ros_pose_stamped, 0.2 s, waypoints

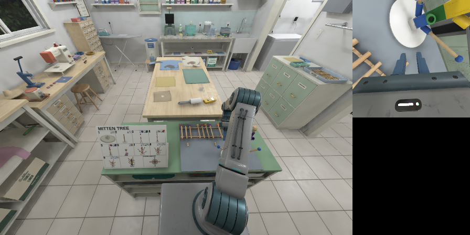R 476 -201 895, -64 6 -76, -68 41 61, 24. Base. Camera 3 150 1603, 69 -1 -72, -1 -100 0
pose: {position: {x: 0.4761, y: -0.2007, z: 0.8948}, orientation: {x: 0.501, y: -0.794, z: -0.212, w: 0.273}}
gripper: {position: 0.0238}
base: {forward: 0.0000, left: 0.0000, turn_left: 0.000}

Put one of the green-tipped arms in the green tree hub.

pose: {position: {x: 0.5131, y: -0.2170, z: 0.8884}, orientation: {x: 0.350, y: -0.888, z: -0.136, w: 0.265}}
